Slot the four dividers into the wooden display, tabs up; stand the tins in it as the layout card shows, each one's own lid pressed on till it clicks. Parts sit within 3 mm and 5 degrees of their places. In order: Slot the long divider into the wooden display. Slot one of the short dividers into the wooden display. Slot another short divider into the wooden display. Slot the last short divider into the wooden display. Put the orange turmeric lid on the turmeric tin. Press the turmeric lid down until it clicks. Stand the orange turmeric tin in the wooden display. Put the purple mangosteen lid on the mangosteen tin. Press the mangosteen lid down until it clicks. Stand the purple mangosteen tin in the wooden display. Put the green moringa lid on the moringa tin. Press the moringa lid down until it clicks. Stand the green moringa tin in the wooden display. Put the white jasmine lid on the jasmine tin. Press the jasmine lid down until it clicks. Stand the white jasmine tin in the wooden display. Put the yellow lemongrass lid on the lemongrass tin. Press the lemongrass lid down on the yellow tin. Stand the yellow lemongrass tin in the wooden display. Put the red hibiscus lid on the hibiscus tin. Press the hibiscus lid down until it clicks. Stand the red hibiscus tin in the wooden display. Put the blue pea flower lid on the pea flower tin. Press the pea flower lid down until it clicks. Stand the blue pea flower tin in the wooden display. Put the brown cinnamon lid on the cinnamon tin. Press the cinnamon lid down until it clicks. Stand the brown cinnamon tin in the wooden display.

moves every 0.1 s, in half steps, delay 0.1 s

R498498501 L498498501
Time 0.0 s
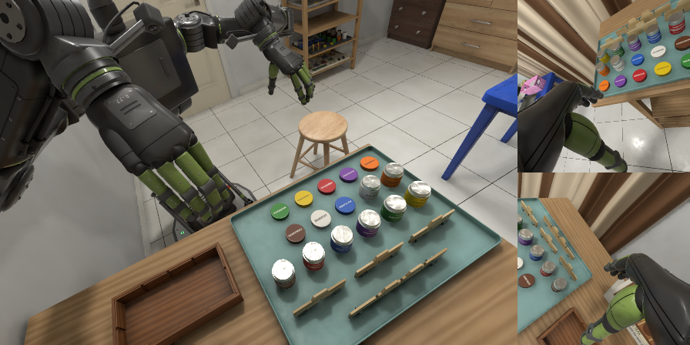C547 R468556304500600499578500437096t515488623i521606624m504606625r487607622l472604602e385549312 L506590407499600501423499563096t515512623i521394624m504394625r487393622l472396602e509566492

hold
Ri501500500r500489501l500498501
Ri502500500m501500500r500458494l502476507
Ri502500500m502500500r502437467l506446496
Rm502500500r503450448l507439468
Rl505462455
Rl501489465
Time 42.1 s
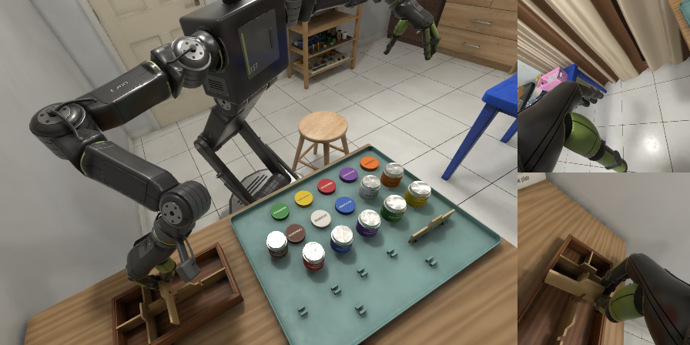C547 R429619294488599498408488464000t515538624i525552626m507554626r490542558l478541552e397554345 L601589442499600501423499563096t515512623i521394624m504394625r487393622l472396602e584564531

hold
R501500502t502507499m499496498
R501504502
R498506501
R497504499
R497504499499502498500
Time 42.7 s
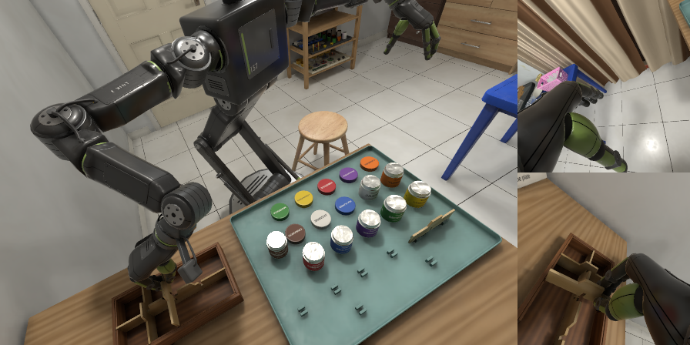C547 R429620293488599498408488464000t516538625i525552626m506554625r490542558l478541552e397554345 L601589442499600501423499563096t515512623i521394624m504394625r487393622l472396602e584564531

R498504501497502499500
R497504504497502499500
R500504504495500498500
R502504504494500496500
R501504502494498496500
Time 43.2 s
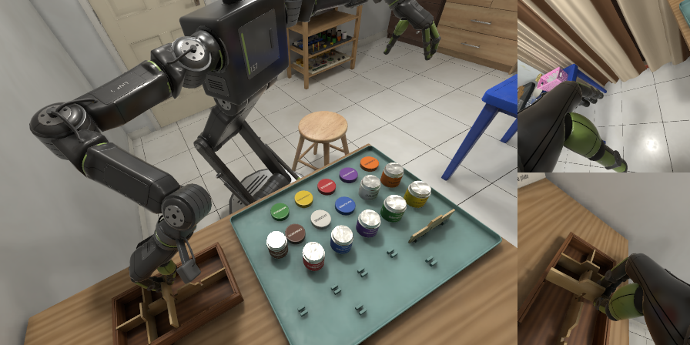C547 R429622293490599495407489465000t516538625i525552626m506554625r490542558l478541552e397554345 L601589442499600501423499563096t515512623i521394624m504394625r487393622l472396602e584564531

R498502501
R498502501497498499500
R499504503497500499500
R500508504
R500510504499500498500
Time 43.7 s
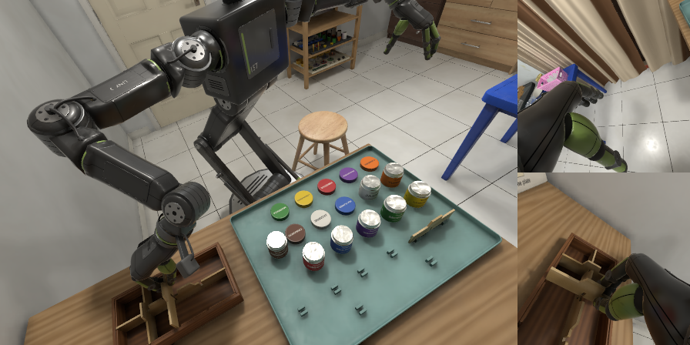C547 R429623293492599491407489465000t516538625i525552626m506554625r490542558l478541552e396553346 L601589442499600501423499563096t515512623i521394624m504394625r487393622l472396602e584564531

Rt501507497i498495498m500498499
hold
hold
hold
R501488502
R501478502
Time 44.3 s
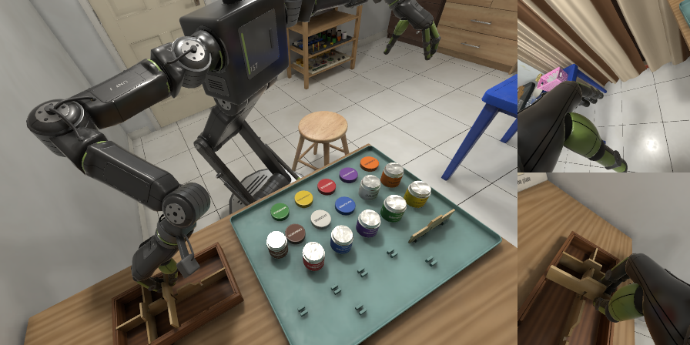C547 R429623294492599491407490464000t516538624i524552626m506554625r490542558l478541552e396553346 L601589442499600501423499563096t515512623i521394624m504394625r487393622l472396602e584564531

R498482501
R499492503
Rt500507498i499496499
hold
hold
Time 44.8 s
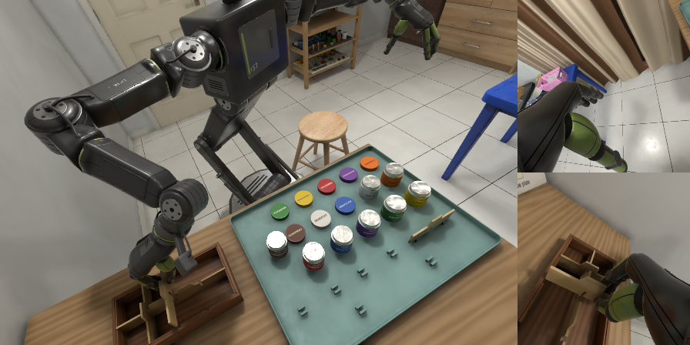C547 R429621294492599491407490464000t516538624i524552626m506554625r490542558l478541552e395552346 L601589442499600501423499563096t515512623i521394624m504394625r487393622l472396602e584564531

R502496499505500502500
R503494501510498502500
R503494501510496502500
R501494502507496501500
R501494502504498500500
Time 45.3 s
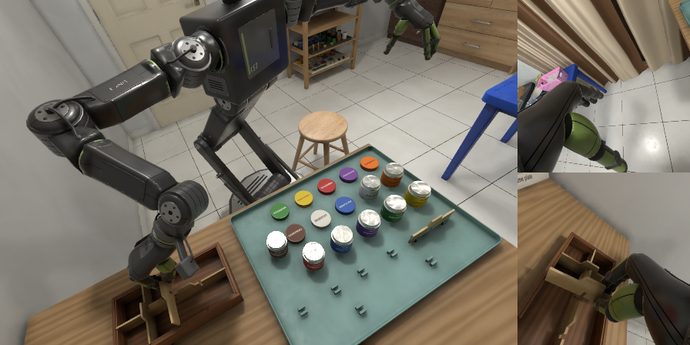C547 R430621294491600498408491462000t516538624i524552626m506554625r490542558l478541552e396553345 L601589442499600501423499563096t515512623i521394624m504394625r487393622l472396602e584564531

hold
Rt499507498
hold
hold
R498502501496500502500
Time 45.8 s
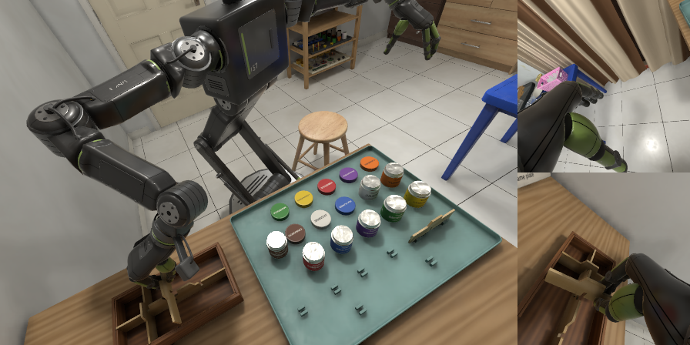C547 R430620294491600499408491461000t515538624i524552626m506554625r490542558l478541552e396553345 L601589442499600501423499563096t515512623i521394624m504394625r487393622l472396602e584564531

R498506501494500501500
R498506501
R498504501
R496504502498502501500
R496504502497502499500
